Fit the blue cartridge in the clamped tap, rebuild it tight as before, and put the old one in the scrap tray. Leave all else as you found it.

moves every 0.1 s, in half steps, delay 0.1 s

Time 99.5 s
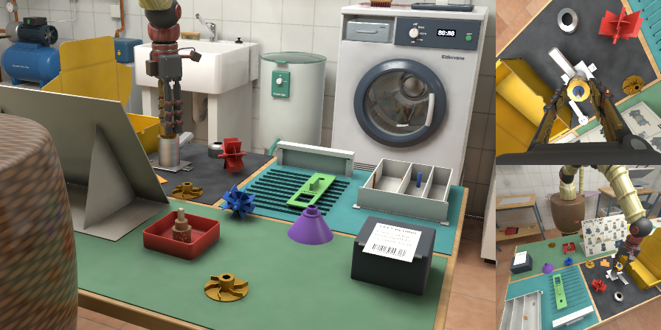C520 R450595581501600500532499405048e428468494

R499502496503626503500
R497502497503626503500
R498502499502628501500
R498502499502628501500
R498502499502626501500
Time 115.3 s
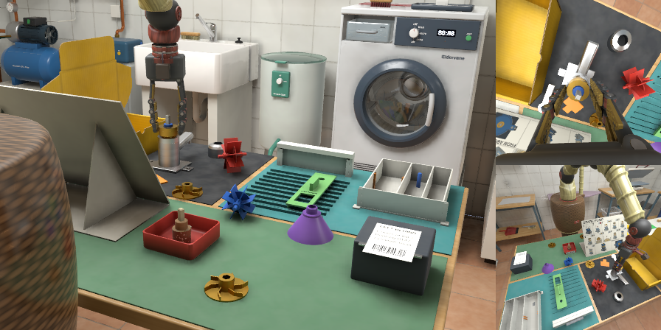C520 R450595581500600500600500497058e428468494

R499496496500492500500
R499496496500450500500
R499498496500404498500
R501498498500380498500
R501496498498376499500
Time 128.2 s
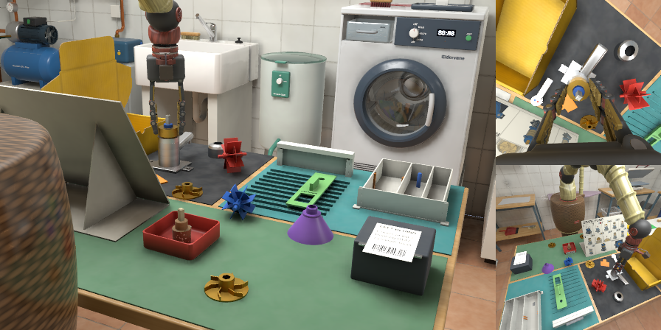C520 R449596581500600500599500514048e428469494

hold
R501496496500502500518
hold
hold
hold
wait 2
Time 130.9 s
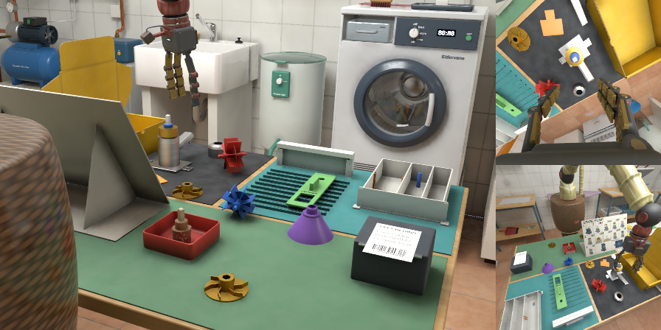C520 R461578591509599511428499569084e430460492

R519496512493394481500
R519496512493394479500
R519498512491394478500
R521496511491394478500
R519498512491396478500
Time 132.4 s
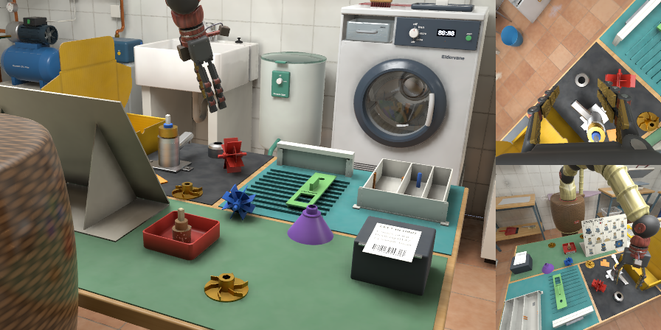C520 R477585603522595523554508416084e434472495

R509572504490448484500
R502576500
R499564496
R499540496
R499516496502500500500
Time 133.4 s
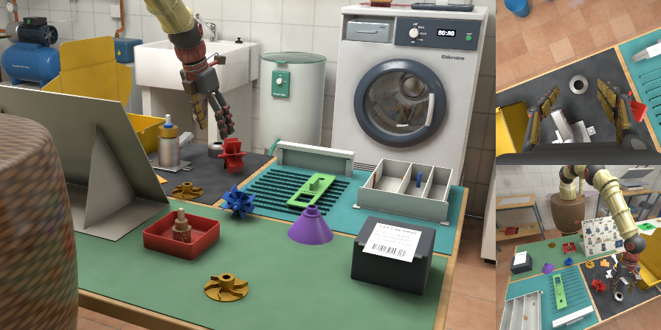C520 R478603603523594524573500431084e435485498

hold
R497494497
hold
hold
hold
R504510499500500500494
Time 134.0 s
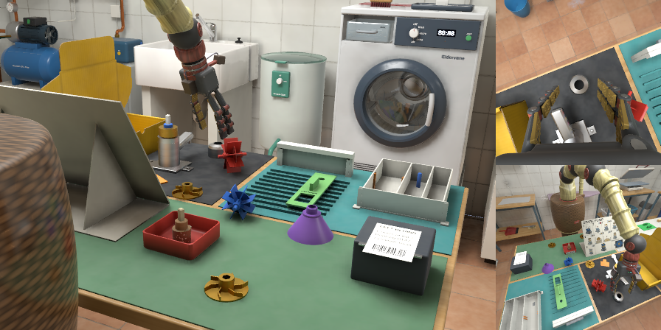C520 R478603603523594524572500431084e435485498

R507522503
R509538502
R507542503
R504542499
R501530498
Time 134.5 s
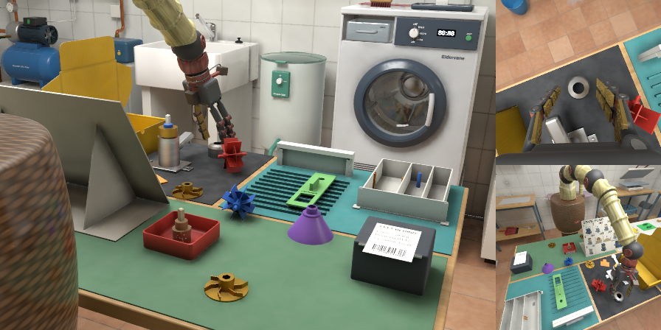C520 R479612605523594524572500431078e436494499

R501520496
R499514496
R499506496
hold
hold
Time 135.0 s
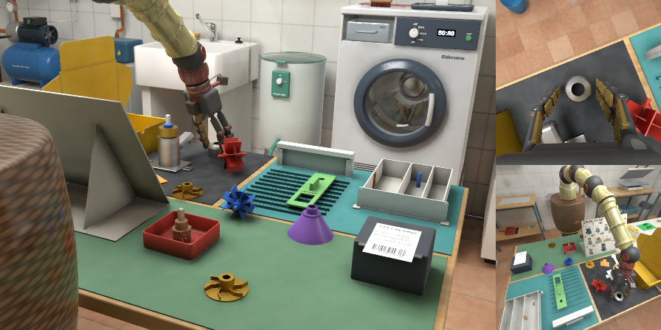C520 R480617605523594524573500431078e436500499

R499494496500500500460
R499496494500500500460
R499496496500500500460
hold
R499494496500500500460
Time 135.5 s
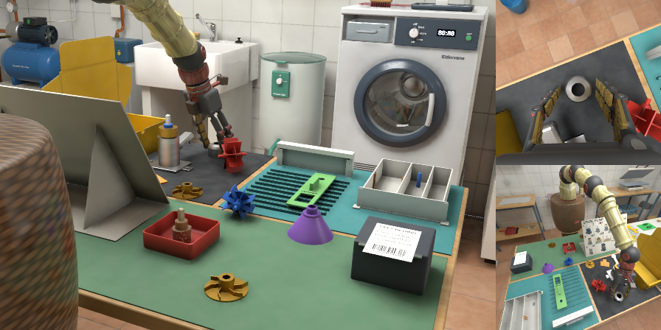C520 R480617605523594524572500431071e436501499

R499494494502500500460
R499494494502500500460
R499496496500500500460
R499498494500500500490
R499498494500500500490
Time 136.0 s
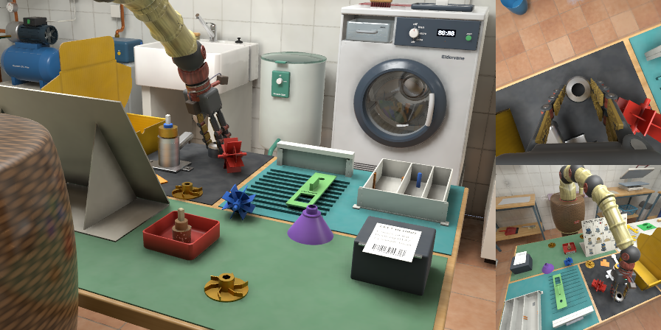C520 R480617605523594525573500431055e436500499

R499496496500500500490
R499496496
hold
hold
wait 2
R499478496
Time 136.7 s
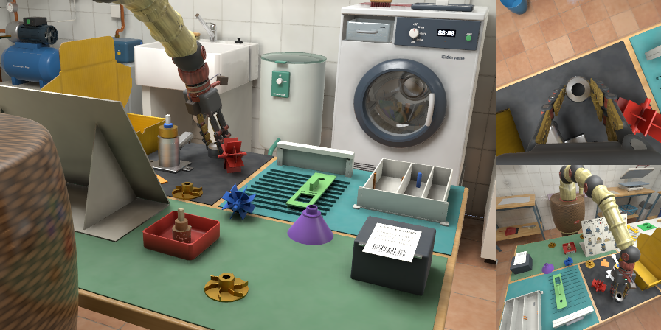C520 R480617605523594524573500431055e436500499

R499460496
R499430496
R498412492
R499398496
R499398494
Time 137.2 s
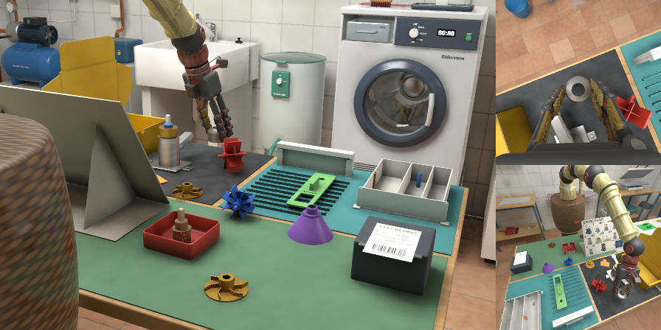C520 R479603605523594525573500431055e435489498

R494402491
R485402487
R464416469500496500500
R441432450500492500500
R423456434498488500500
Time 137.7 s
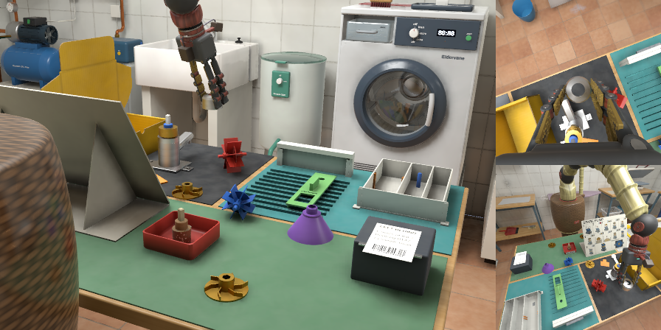C520 R473579599523594526575501433055e431461492

R413474428498486500500
R408490425498486500500
R413498428498486500500
R433520444498490500500
R459544464498494500500
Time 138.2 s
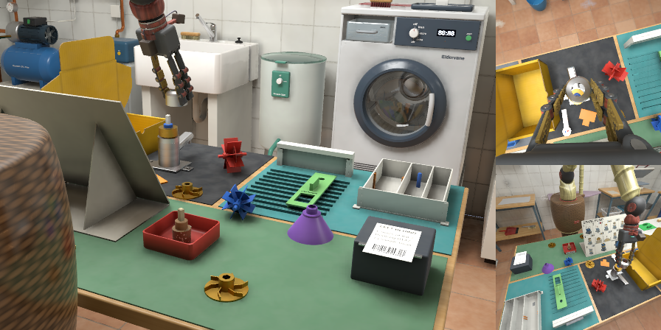C520 R453576583520594528581500442054e422444484

R482554484
R497542495499498502500
R501518498
hold
R501494496
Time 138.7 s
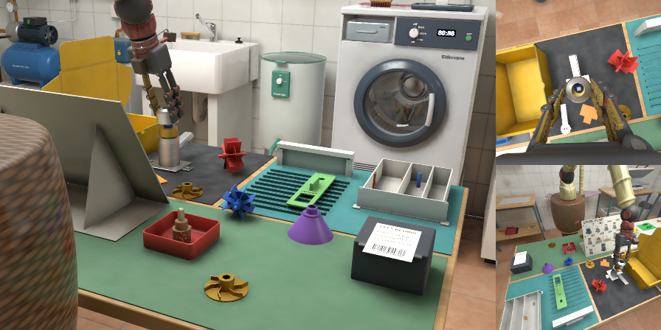C520 R449586580519594527583500444054e421447485

hold
R501500498
R501510498
R501518498
R501520498502500500500
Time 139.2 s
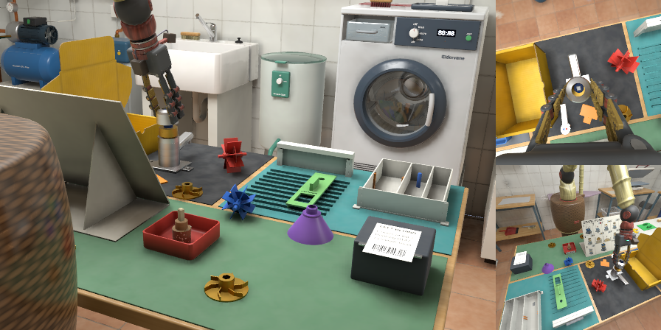C520 R449588580519594527583500444054e421449486

R501514498
R501512496
R499510496
R500506498
hold
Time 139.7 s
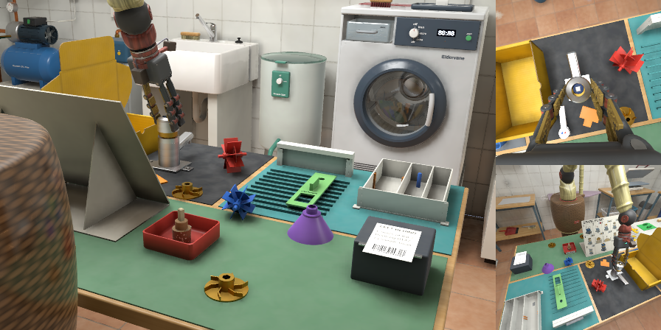C520 R449592580519594528583500444055e421451486

hold
hold
R499504496
R499514496
R500520498
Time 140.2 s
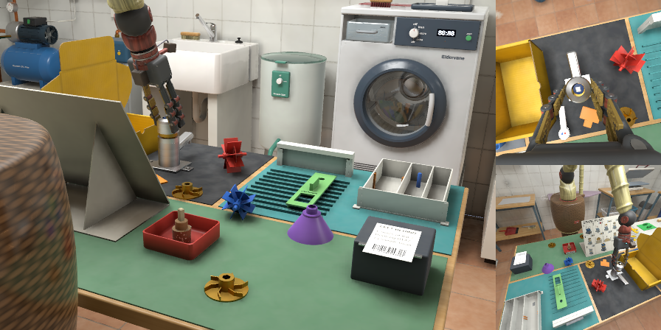C520 R449594580520594528583500444054e421453487

R500518498
R499516496
R499518496
R499522496
R500528498
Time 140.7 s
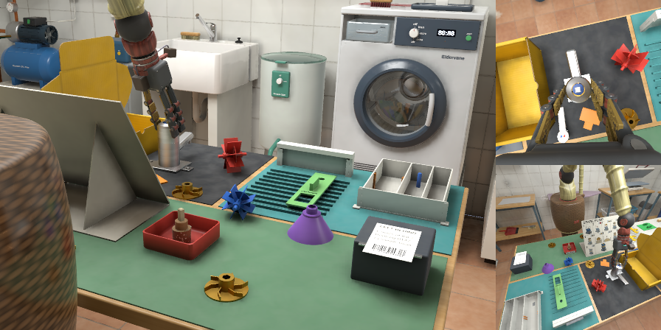C520 R449596580520594528583500444055e421455488

hold
hold
hold
R499520496
R499510496
R499502496
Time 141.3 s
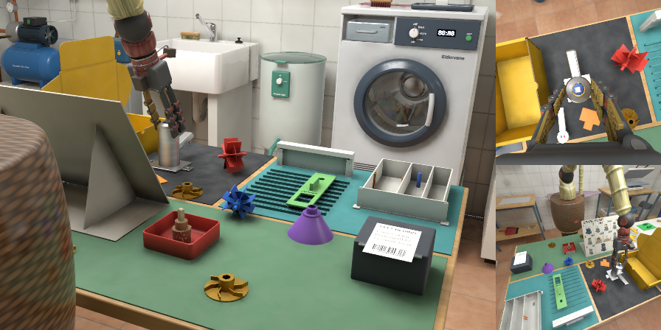C520 R449596580520594529583500444055e421455488

R499494496
R499492496
hold
hold
R499492496500500500522
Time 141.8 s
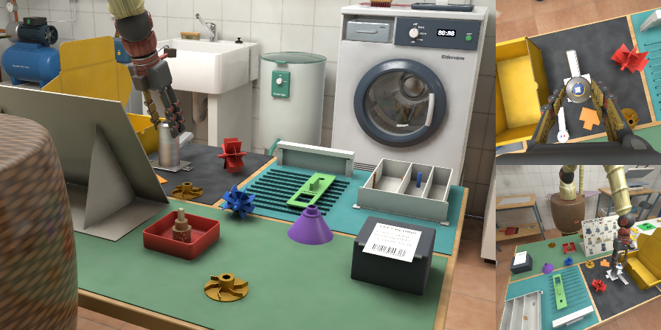C520 R449596580520594528583500444055e421454488

hold
hold
hold
hold
hold
hold
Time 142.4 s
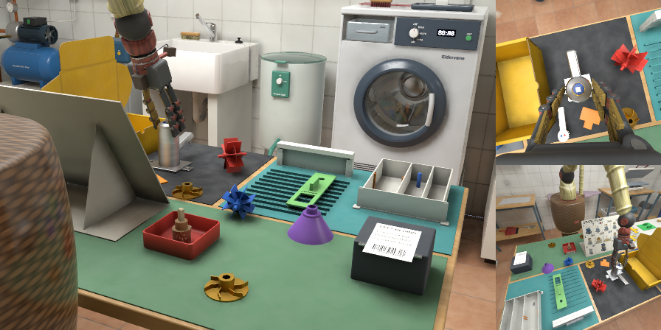C520 R449595580520594528583500444063e421453487

hold
hold
hold
R501486498
R501468498
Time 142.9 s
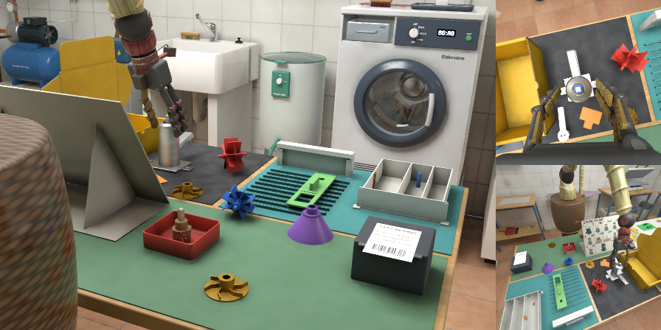C520 R449595580520594528583500444077e421453487

R501444498
R501422496
R486420485500500500490
R461436466499498502500
R434466446497494503500
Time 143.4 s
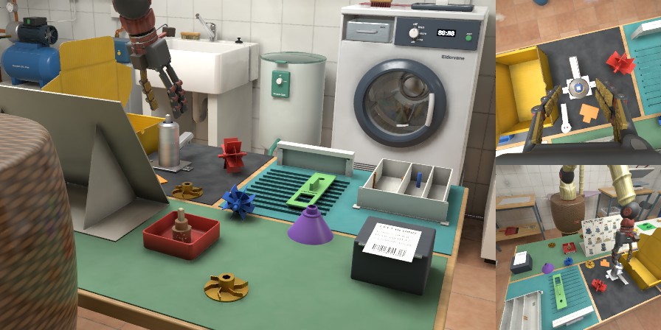C520 R447580578519594528583500444077e419440481

R419486437497492503500
R412500432496492501500
R412504430497492503500
R417514433497492503500
R426532439497492503500
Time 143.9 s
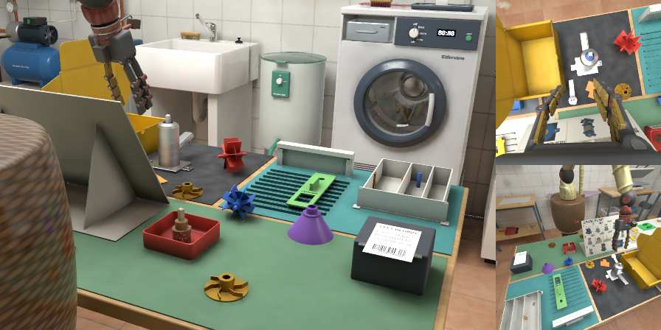C520 R426578562516595528586500449067e408431473

R444556454497494503500
R469576472497498503500
R487586489497500503500
R497588495497502503500
R501574496
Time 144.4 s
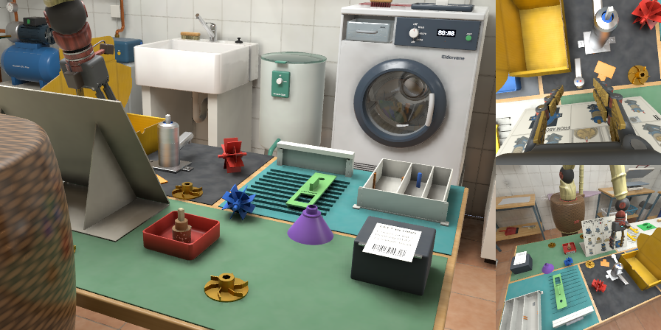C520 R416595554514596525588500452067e405443479

R501550496
R501524494500502500500
R501506496
hold
R501498498
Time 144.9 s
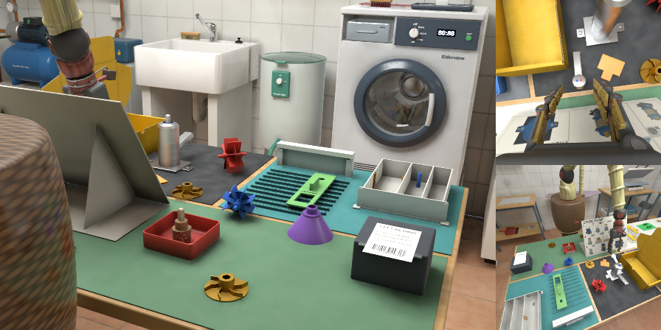C520 R416605554514596524587499450067e405449482

hold
hold
hold
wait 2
R510510506493500504490
R515524513485500506500
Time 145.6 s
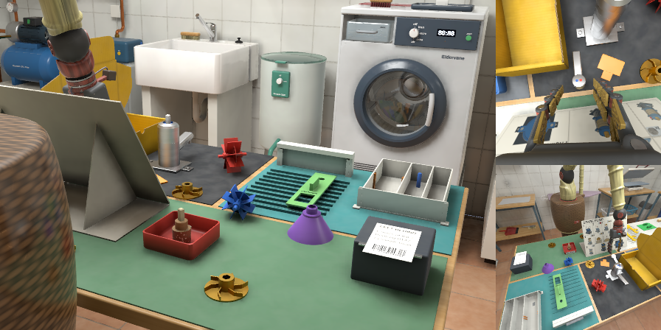C520 R416606555514597522587499450067e405449483

R516540515485500508500
R509544512491500504500
R505534505497500503500
R504520501
R504506499
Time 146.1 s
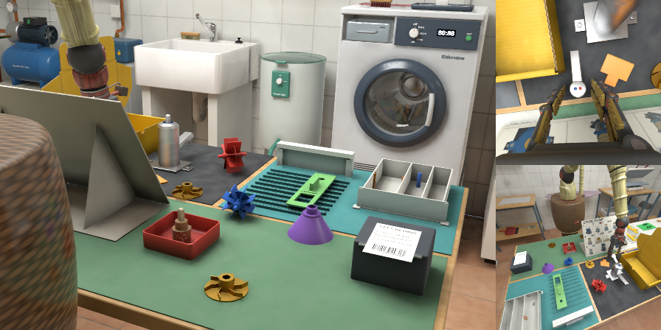C520 R418616558510599514587499451057e408458491

hold
hold
R502498500500500500460
R501498498500500500460
R501496498500500500460
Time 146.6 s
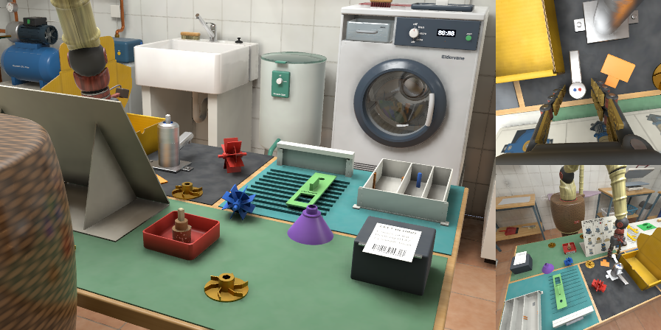C520 R419617558510599514587499451057e409459491

hold
R501496498500500500460
R501496498500500500460
R500496498500500500462
hold
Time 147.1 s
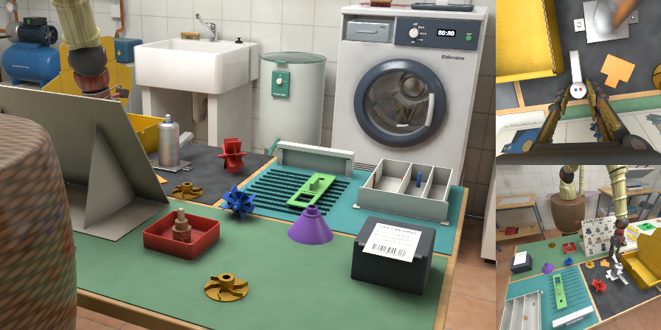C520 R419616558510599514587498451035e409459491

hold
hold
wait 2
R501484498
R501466498
R501440498
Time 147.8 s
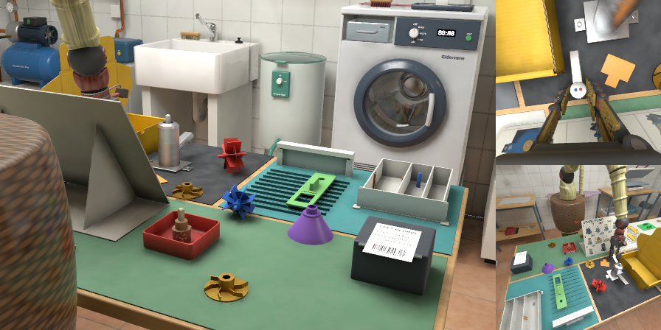C520 R418615558510599514587498451035e408456490

R503422495
R501410498
R501410498
R504410499500500500500
R509410504502500500500
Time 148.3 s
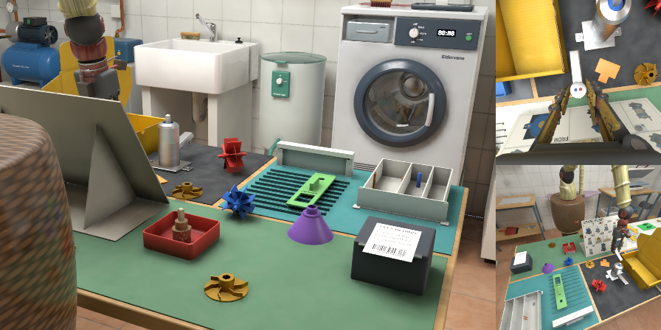C520 R418595558510599514587499451035e408441483

R526414514505500497500
R543426527511500495500
R563446543517500494500
R578466554521500491500
R588480560522500489500
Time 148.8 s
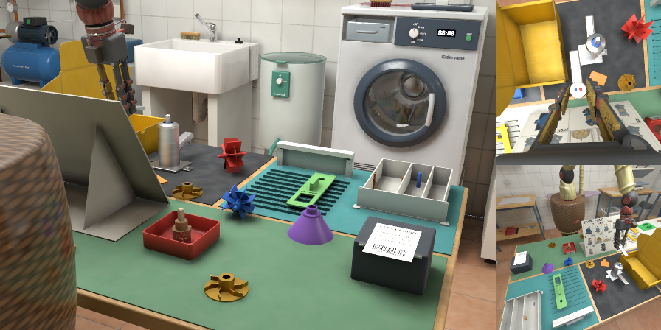C520 R429578565513596523587500451035e413433477

R586486560524500488500
R579496556522500489500
R568506546520500487500
R543516527512500491500
R519520512507500496500
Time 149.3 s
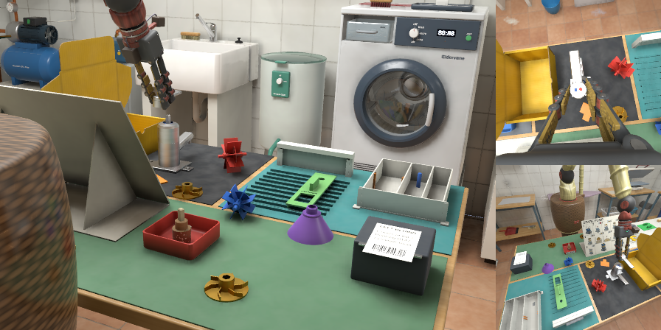C520 R447577578521590538587500451035e419439479

R504512501
hold
R500496498
hold
hold
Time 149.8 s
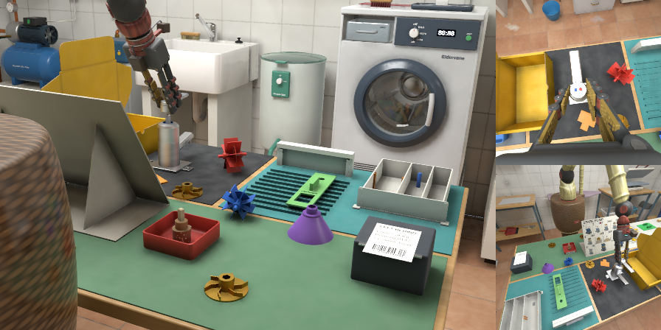C520 R450580580523588541587500451035e420442480

hold
R501502496
R501510496
R501514498
R500512498
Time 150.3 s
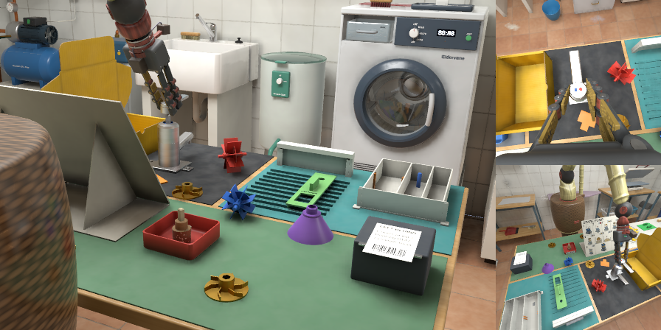C520 R450582580523588541587500451035e420444481

R499510496
R501508496
R501504496
hold
hold
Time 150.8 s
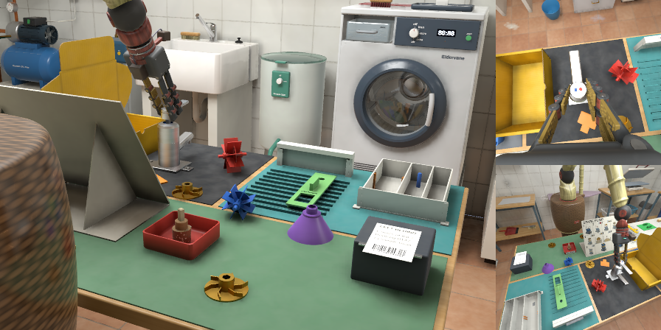C520 R450585580523588541587500451035e420446481

hold
R499502496
R501508496
R501514498
R501516498
R501514498
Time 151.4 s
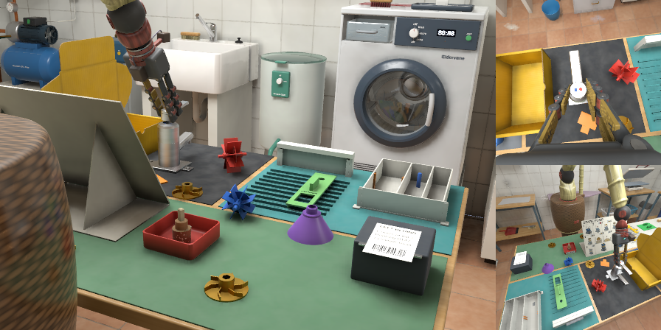C520 R450587580523588541587500451035e420448482

R501508498
hold
hold
R501502498
R501498498500500500528
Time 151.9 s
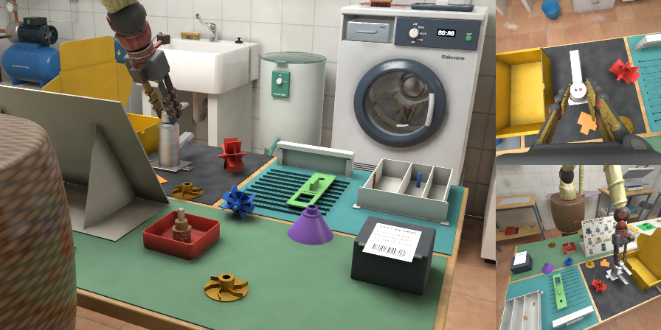C520 R450587580523588541587500451035e420448482

R501496498
hold
hold
hold
hold
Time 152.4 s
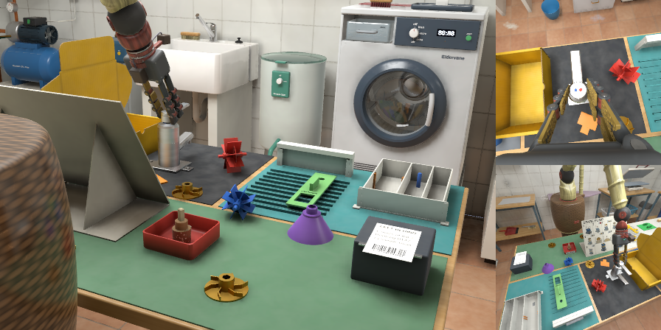C520 R450587581523588541587500451046e420447482

hold
hold
R501494496500500500528
R501478498
R501458496
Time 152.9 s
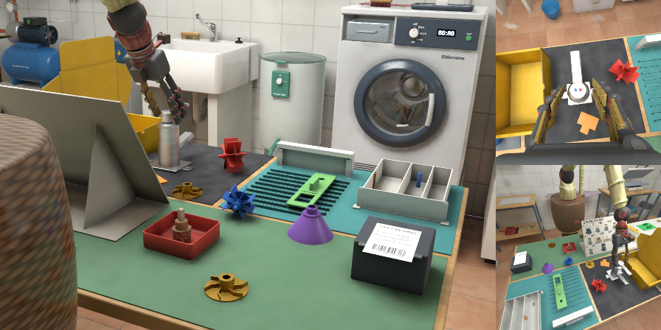C520 R450587580523588541587500451063e420447482

R497432488498500500500
R494418475495500503500
R491412461489500507500
R488424447483500508500
R489446451483500508500
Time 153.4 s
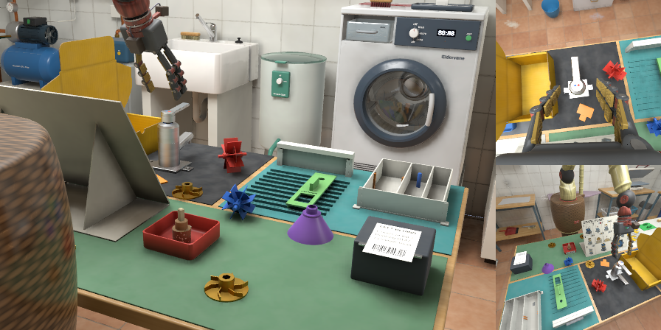C520 R449569575521591536587500451084e419433476

R492466467487500507500
R496484482
hold
hold
hold
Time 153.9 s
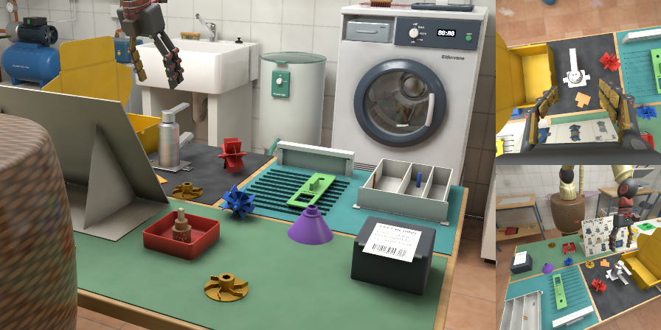C520 R447563570517594530587500451090e419426472

hold
hold
hold
hold
hold
